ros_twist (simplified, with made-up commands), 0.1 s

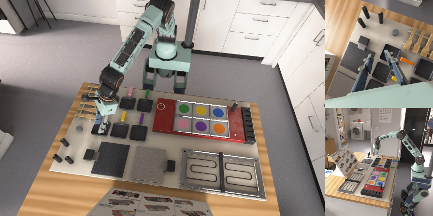R 643 -238 125, 24 -31 -92, -78 -62 1, 42. Base. Camera 1036 79 892, -57 -5 -82, -13 99 4

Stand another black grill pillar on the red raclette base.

twist: {linear: {x: 0.097, y: -0.254, z: -0.010}, angular: {x: -0.10, y: -0.16, z: 0.59}}
gripper: {position: 0.042}
cmd_vel: {linear: {x: 0.000, y: 0.000}, angular: {z: 0.00}}
